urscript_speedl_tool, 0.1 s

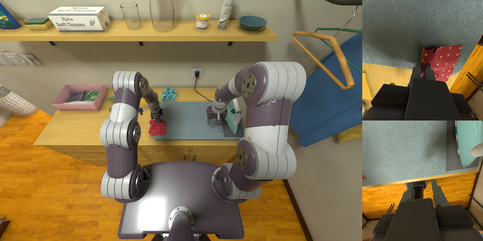R 188 608 379, 0 100 0, 100 0 3, 46. L -166 731 469, 0 100 -3, 0 -3 -100, 12. Base. Head 0 57. Camera 1679, 0 84 54, 100 0 0

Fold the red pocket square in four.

speedl(in_tool([0.000, 0.000, 0.000, 0.00, 0.00, 0.00]), a=5) # right
rq_move(130) # right
speedl(in_tool([0.000, 0.019, -0.049, 0.09, 0.00, 0.00]), a=5) # left
rq_move(235) # left
set_base([0.000, 0.000, 0.00])
set_head([0.00, 0.00])
